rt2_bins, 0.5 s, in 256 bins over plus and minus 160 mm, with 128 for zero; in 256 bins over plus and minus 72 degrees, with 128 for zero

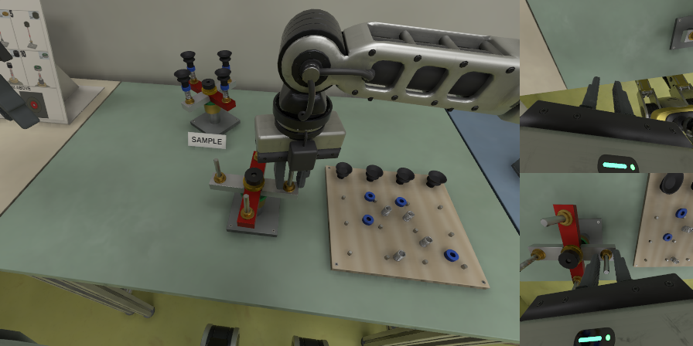R 361 -13 924, 0 0 -100, 20 -98 0, 25. L 330 349 1052, 0 0 -100, -38 -93 0, 25. Base. Camera 116 9 1243, 62 7 -78, 12 -99 0

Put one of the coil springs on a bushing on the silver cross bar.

0 133 87 165 128 128 128 198 128 128 128 128 128 128 198 128 128 128
